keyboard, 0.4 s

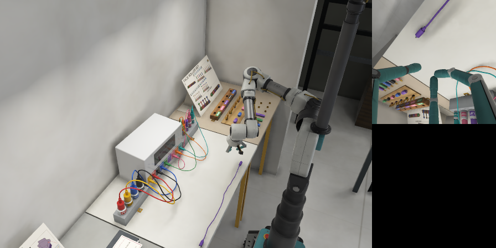R 261 1351 1497, 1 85 52, -99 -7 14, 19, tips 0 -34 200, 6 4 200, -6 3 200. Base. Camera 2341, 0 62 79, 100 0 0

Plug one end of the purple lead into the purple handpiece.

> d25 f64 s4 e15 j1 x1
